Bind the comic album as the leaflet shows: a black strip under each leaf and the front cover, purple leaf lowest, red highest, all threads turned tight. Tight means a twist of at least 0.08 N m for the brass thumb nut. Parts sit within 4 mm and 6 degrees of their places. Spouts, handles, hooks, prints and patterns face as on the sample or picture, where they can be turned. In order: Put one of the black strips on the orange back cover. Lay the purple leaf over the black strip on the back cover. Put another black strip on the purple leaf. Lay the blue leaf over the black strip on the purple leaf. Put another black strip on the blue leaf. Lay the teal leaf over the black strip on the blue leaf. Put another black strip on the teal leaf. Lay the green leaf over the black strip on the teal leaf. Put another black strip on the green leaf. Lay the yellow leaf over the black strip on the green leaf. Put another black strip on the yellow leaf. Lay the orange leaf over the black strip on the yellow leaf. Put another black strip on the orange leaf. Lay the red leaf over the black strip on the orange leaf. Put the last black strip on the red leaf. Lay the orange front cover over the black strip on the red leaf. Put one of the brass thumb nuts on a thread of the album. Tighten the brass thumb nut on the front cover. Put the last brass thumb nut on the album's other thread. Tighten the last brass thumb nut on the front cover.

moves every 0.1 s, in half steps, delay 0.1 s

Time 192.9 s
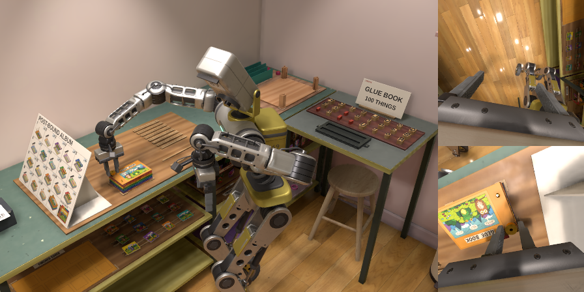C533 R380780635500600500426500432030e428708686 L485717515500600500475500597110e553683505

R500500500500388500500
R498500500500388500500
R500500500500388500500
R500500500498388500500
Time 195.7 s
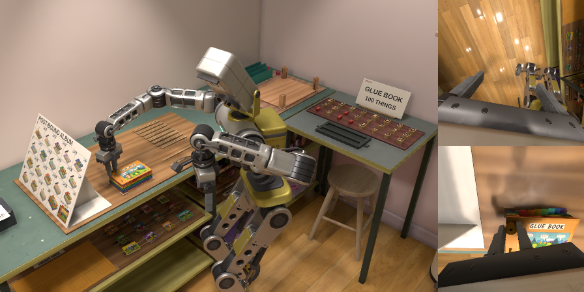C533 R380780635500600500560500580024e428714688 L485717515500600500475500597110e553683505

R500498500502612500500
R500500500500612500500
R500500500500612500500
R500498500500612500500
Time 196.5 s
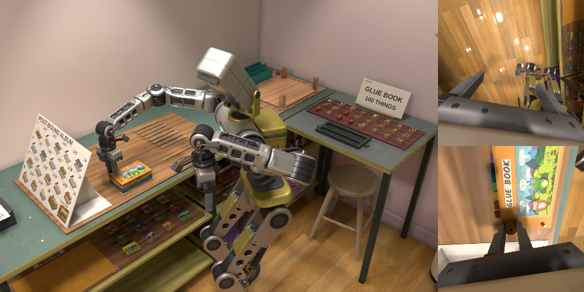C533 R380780635500600500574500432023e428712688 L485717515500600500475500597110e553683505

R500500500500614500500
R500498500500612500500
R500498500500612500500
R500500500500612500500
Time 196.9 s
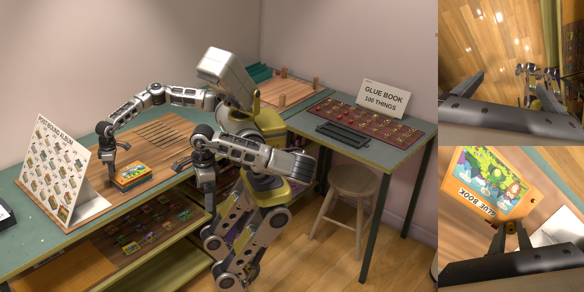C533 R380780635500600500499500400023e428710687 L485717515500600500475500597110e553683505

R500500500500612500500
R500500500500612500500
R500500500500612498500
R500500500500612498500e501488494
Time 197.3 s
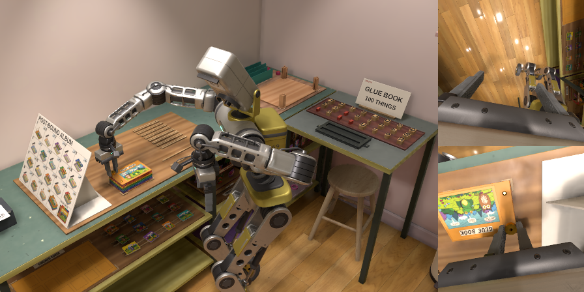C533 R380780635500600500425499433023e428709687 L485717515500600500475500597110e553683505

R500500500500612500500
R502500500502612500500
R500500500502604500500
R500500498500566500500
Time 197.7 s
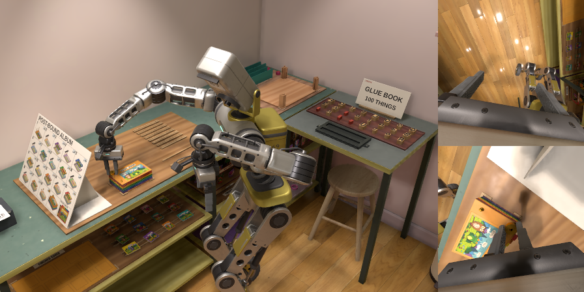C533 R380780635500600500400500510023e428707686 L485717515500600500475500597110e553683505

R500500498500526500500
hold
hold
R500500500498452500510
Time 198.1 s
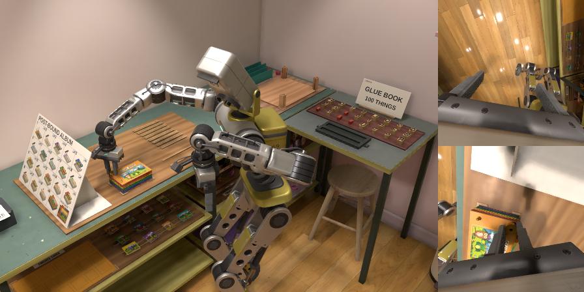C533 R380780635500600500405500530023e428707685 L485717515500600500475500597110e553683505

R500500500500406500507
R500500502500390500500
R502500500500388500500
R500500502500388500500
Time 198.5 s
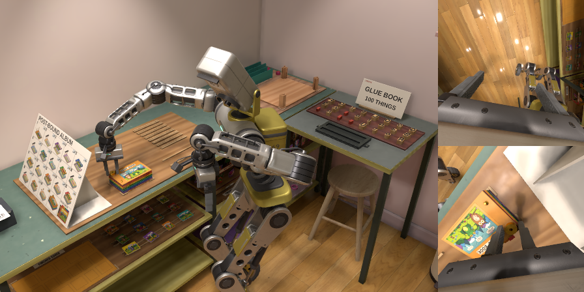C533 R380780635500600500406500466030e428708686 L485717515500600500475500597110e553683505

R500500500500388500500
R500500500500388500500
R500500500500388500500e500502500
R500500502500388500500
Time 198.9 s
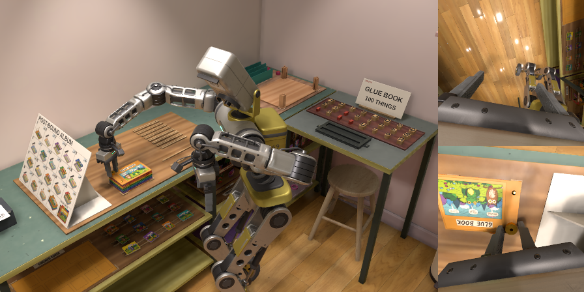C533 R381780635500600500462500408030e428710687 L485717515500600500475500597110e553683505

R500498500500388500500
R500500500500388500500
R500500500500388500500
R500500500500388500500
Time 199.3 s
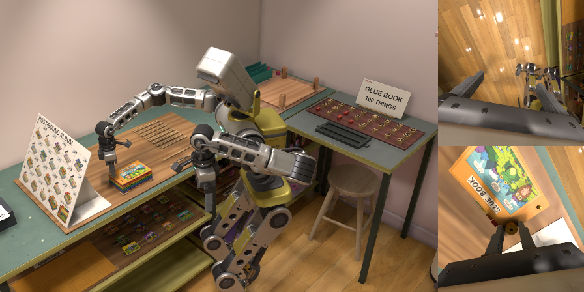C533 R380780635500600500543500410030e428711687 L485717515500600500475500597110e553683505

R500500500498388500500
R500500502498388500500e500498502
R500500500500388500500
R500500498500388500500
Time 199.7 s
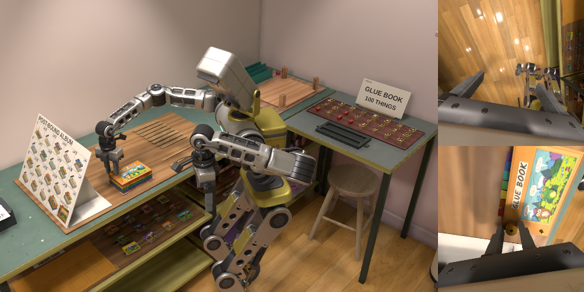C533 R380780635500600500596500471030e428712688 L485717515500600500475500597110e553683505

R500502500500388500500
R498500502500388500500
R500500500500388500500
R500500498500388500500
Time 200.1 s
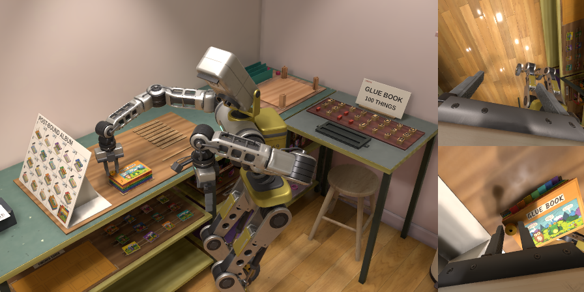C533 R380780635500600500586500551030e428713688 L485717515500600500475500597110e553683505

R500500500500386500500
R500500500500386500500
R500500500500388500500
R500500500500388500500
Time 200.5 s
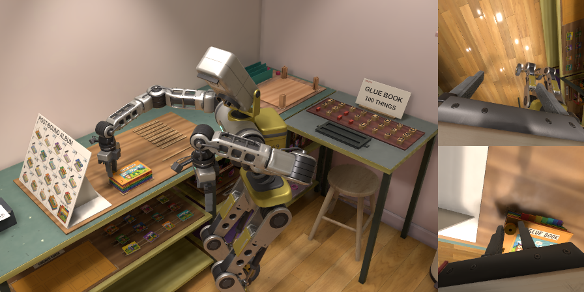C533 R380780635500600500519500598030e428714688 L485717515500600500475500597110e553683505

R500500500500396500500
R500500500500432500500
R500500500500480500488e500492498
R500500500500540500500
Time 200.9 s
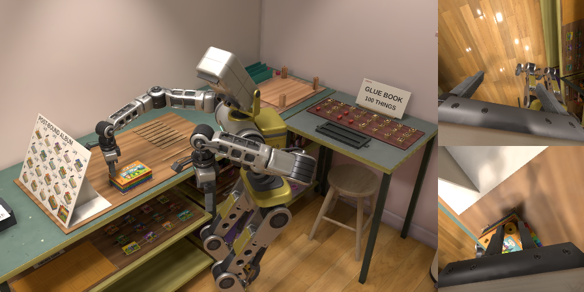C533 R380780635500600500459500591030e428715688 L485717515500600500475500597110e553683505

R500500500500588500500
R500500500500608500500
R500500500500612500495
R500500500500612500500
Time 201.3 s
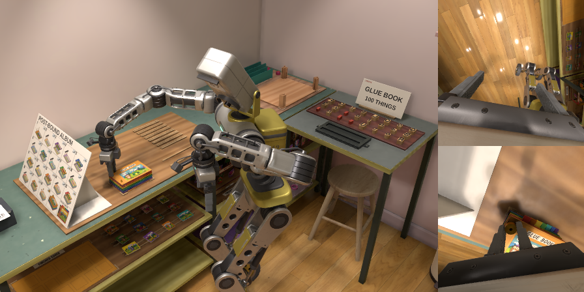C533 R380780635500600500521500598023e428714688 L485717515500600500475500597110e553683505

R500500500500612500500
R500500500500612500500
R500500500500614500500
R500500500500614500500e500488498
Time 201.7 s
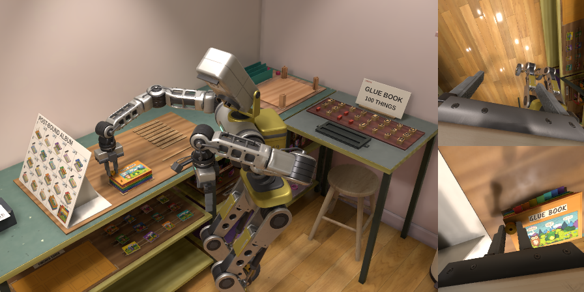C533 R380780635500600500586500550023e428714688 L485717515500600500475500597110e553683505

R500500502500612500500
R502500500500612500500
R502500500500612500500
R502500502500612500500
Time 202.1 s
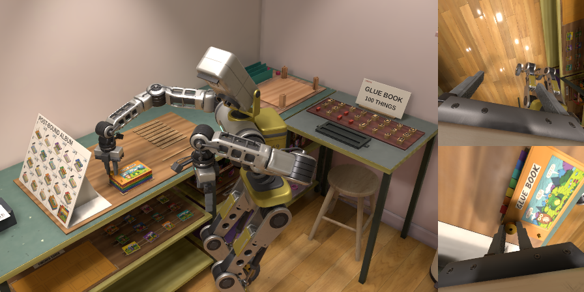C533 R380780635500600500595500469023e428712687 L485717515500600500475500597110e553683505

R500500502500612500500
R500500502500612498500
R502500500500612498500
R502500500500612500500
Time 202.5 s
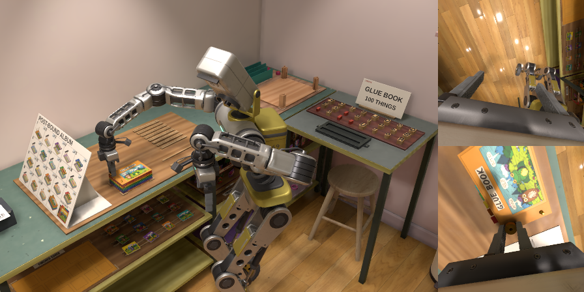C533 R380780635500600500541500409023e428712687 L485717515500600500475500597110e553683505

R502500500500612500500e500488498
R500500500500612500500
R500500500500612498500
R500500500500614498500
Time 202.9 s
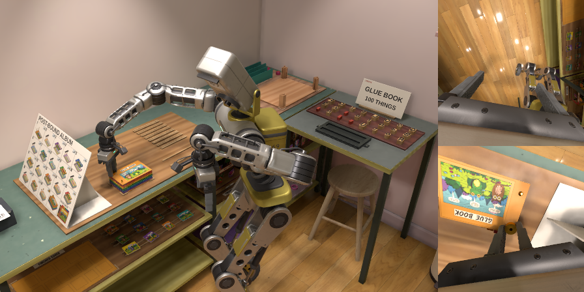C533 R380780635500600500461500408023e428710687 L485717515500600500475500597110e553682505

R500500500502614500500
R500500500502612500500
R500500500500612500500
R500500500500612500500
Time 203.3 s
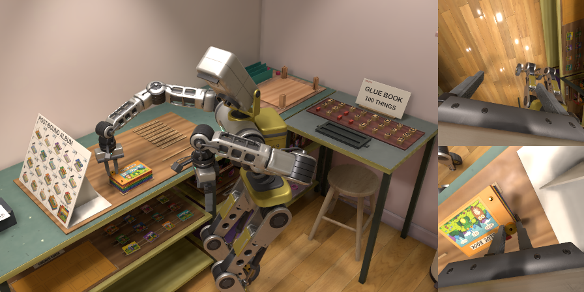C533 R380780635500600500405500468023e428709686 L485717515500600500475500597110e553683505

R500500500500604500500e501486494
R500500500500566500500
R500500500500524500500
hold
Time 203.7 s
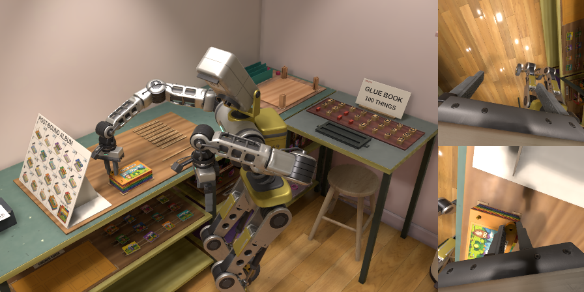C533 R380780635500600500404500527023e428707686 L485717515500600500475500597110e553683505

hold
R500500500500454500510
R500500500500408500507
R500500500500390500500
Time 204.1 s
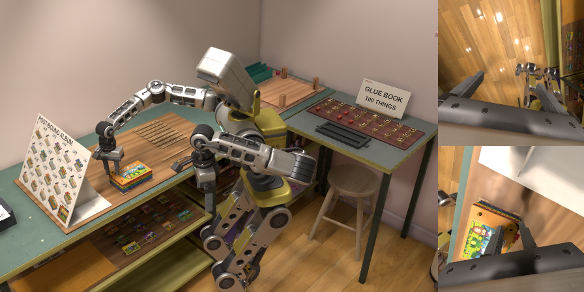C533 R380780635500600500400500505033e428707686 L485717515500600500475500597110e553683505

R500500500500388500500
R500500500500388500500
R500500500500388500500
R500500500500388500500
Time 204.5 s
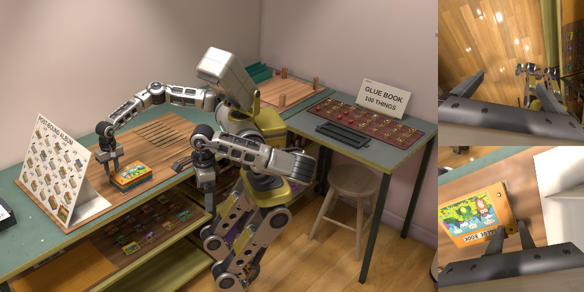C533 R380780635500600500429500430030e428709687 L485717515500600500475500597110e553683505

R500500500500388500500
R500500502500388500500
R500500502500388500500
R500500500500388500500e500500500
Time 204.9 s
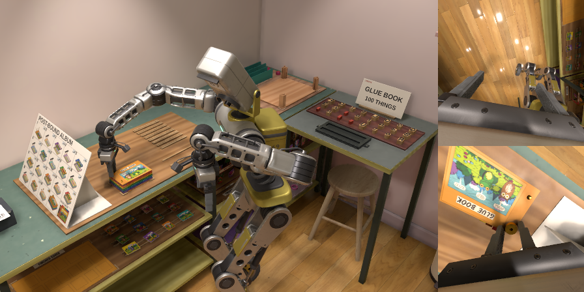C533 R380780635500600500504500400030e428711687 L485717515500600500475500597110e553683505

R500500500500388500500
R500500500498386500500
R500502500500386500500
R498500500500388500500
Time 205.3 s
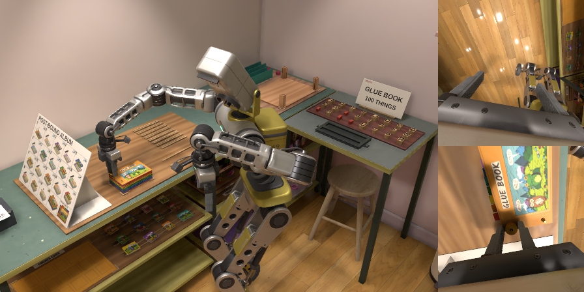C533 R380780635500600500577500436030e428712688 L485717515500600500475500597110e553683505

R500498498500388500500
R500500500500388500500
R500502500500388500500
R500500500500388500500
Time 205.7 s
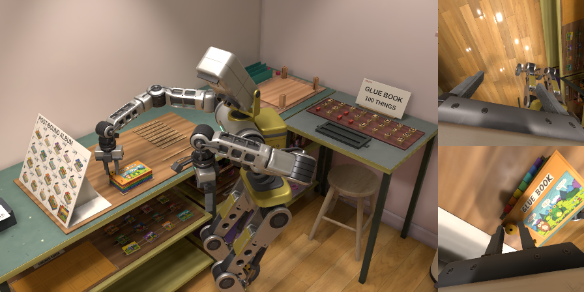C533 R380780635500600500599500514030e428713688 L485717515500600500475500597110e553683505

R500498500500388500500e500498500
R500500500500388500500
R498500500500388500500
R500500500500388500500
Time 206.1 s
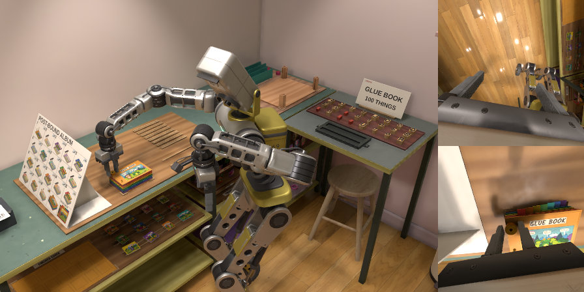C533 R380780635500600500556500583030e428714688 L485717515500600500475500597110e553682505

R500500500500388500500
R500500500500388500500
R500500500500396500500
R500500500500432500500
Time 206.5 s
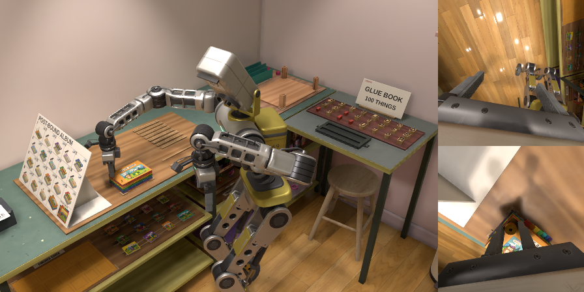C533 R380780635500600500477500597030e428715688 L485717515500600500475500597110e553683505

R500500500500478500488
R500500500500538500500
R500500500500584500500e500490498
R500500500500604500500
